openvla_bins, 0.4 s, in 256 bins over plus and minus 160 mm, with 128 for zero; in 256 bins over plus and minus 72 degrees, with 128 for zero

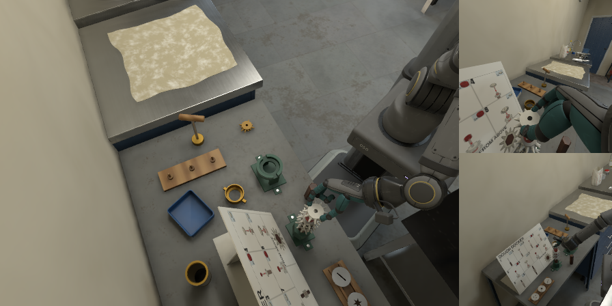R 201 129 672, -47 71 53, -59 -70 40, 19, tips 13 17 105, 12 59 106, 6 37 55. Camera 888, -5 -47 -88

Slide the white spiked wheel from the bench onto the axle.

128 128 128 128 128 128 11 127 128 128 128 128 128 129 128 129
